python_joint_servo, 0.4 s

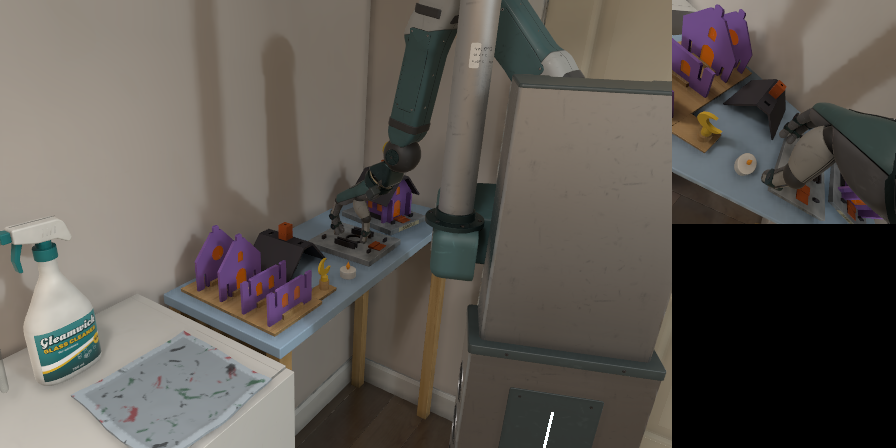R joints -61 34 136 -27 -1, 254 388 84, 1 0 -100, 47 88 0, 56, tips 15 11 124, 21 82 125, 4 82 125. Torso joints 690. Base. Camera -836 202 582, 90 18 -40, 21 -98 2
arm.servo_j([-1.073, 0.592, 2.372, -0.470, -0.012])
arm.gripper.move(0.056)
arm.move_thumb(0.015, 0.011, 0.124)
arm.move_index(0.021, 0.082, 0.125)
arm.move_middle(0.004, 0.082, 0.125)
torso.move(0.690)
base.move(0.000, 0.000, 0.000)

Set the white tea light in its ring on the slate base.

arm.servo_j([-1.104, 0.693, 2.359, -0.557, 0.005])
